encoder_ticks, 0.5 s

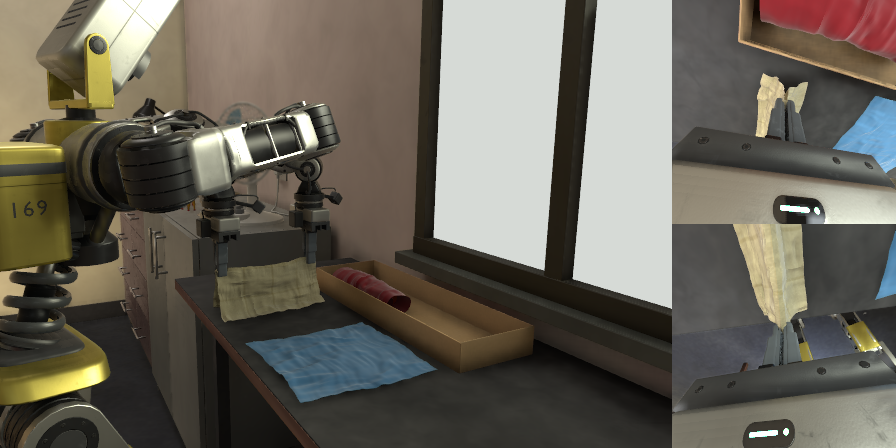R joints 100 -2 -107 96 -81 72 108, 337 86 103, 0 0 -100, -21 -98 0, 2. L joints 99 5 -118 58 -67 72 33, 547 37 103, 0 -1 -100, -25 -97 0, 2. Torso joints 376. Base. Camera -297 -887 414, 70 69 -18, 71 -71 1
3188,2021,833,3138,1124,2867,3272,2,3178,2103,706,2709,1288,2872,2421,2,376,0,0,2048

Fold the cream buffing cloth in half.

3226,2058,870,3204,1147,2895,3259,0,3226,2124,715,2758,1303,2900,2511,0,376,0,0,2048
